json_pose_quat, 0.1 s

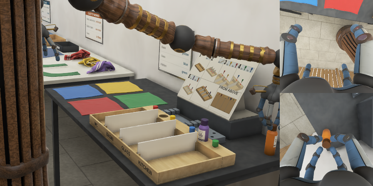R 661 -778 958, 0 0 -100, 99 -14 -1, 44, tips 0 -31 179, 31 0 179, 0 32 179, -31 0 179. L 465 425 1109, 0 0 -100, 42 -91 0, 195, tips 0 110 179, 110 0 179, 0 -110 179, -110 0 179. Base. Camera -902 -1104 1521, 81 52 -29, 55 -84 3
{"right": {"position": [0.661, -0.778, 0.958], "rotation": [0.002, -0.755, -0.656, 0.001], "gripper": 0.044, "thumb": [0.000, -0.031, 0.179], "index": [0.031, 0.000, 0.179], "middle": [0.000, 0.032, 0.179], "ring": [-0.031, 0.000, 0.179]}, "left": {"position": [0.465, 0.425, 1.109], "rotation": [0.001, 0.976, 0.216, -0.001], "gripper": 0.195, "thumb": [0.000, 0.110, 0.179], "index": [0.110, 0.000, 0.179], "middle": [0.000, -0.110, 0.179], "ring": [-0.110, 0.000, 0.179]}, "base": [0.000, 0.000, 0.000]}

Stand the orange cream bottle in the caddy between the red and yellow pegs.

{"right": {"position": [0.661, -0.778, 0.953], "thumb": [0.000, -0.032, 0.178], "index": [0.031, 0.000, 0.178]}}
